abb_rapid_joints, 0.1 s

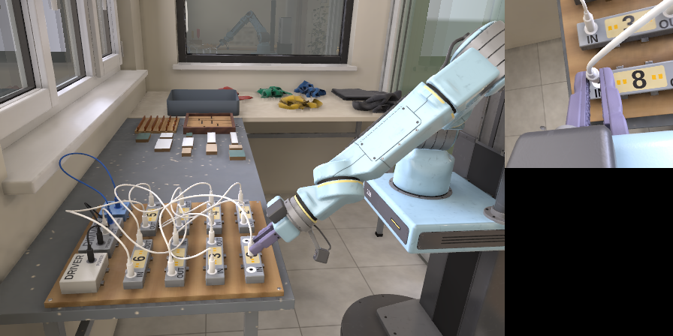R joints -75 55 -47 109 17 -9 42, 563 335 86, 76 0 -65, 1 -100 0, 10. Torso joints 468. Camera 641 968 500, -10 -92 -37, -99 10 2
MoveAbsJ [-75.2,54.8,-46.6,109.5,17.0,-8.5,41.6], vmax, fine, tool0;
g_MoveTo 10.3;
Set_torso [467.8];

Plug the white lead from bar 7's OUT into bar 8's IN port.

MoveAbsJ [-74.8,55.5,-46.0,109.4,17.3,-9.2,41.9], vmax, fine, tool0;
g_MoveTo 0.0;
